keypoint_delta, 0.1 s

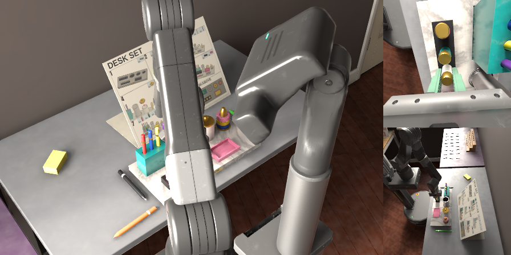R -17 1061 1032, 0 100 0, -62 0 78, 21. Base. Camera 1926, -1 67 74, 100 2 0

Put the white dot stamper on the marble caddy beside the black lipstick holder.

R500505500507499492493500509 B500500500
